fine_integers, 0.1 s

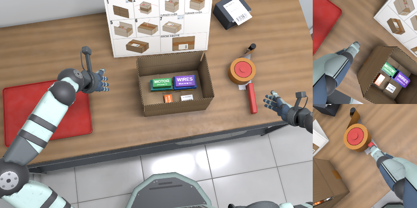R 439 -333 221, 31 88 -36, 43 -46 -77, 24, tips 46 87 62, 22 120 82, 4 127 88, -15 121 82. L 549 141 321, 11 -91 -41, -22 -42 88, 25, tips 46 -87 63, 22 -121 81, 3 -129 85, -15 -122 82. Base. Camera 213 64 1222, 25 -3 -97, -11 -99 1
43865,-33285,22128,-19704,-2598,-6135,2399,4646,8722,6224,2225,12045,8159,368,12716,8807,-1466,12146,8175,54934,14070,32090,19951,-1483,2499,2503,4634,-8705,6255,2245,-12073,8126,328,-12862,8520,-1504,-12190,8197,0,0,0

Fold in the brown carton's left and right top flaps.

45344,-31323,22440,-19726,-2449,-5728,2429,4679,8756,6244,2261,11975,8231,368,12900,8532,-1459,12148,8171,55115,13138,31062,19951,-1483,2497,2493,4608,-8715,6258,2265,-11984,8175,331,-12847,8575,-1502,-12153,8173,24,7,1
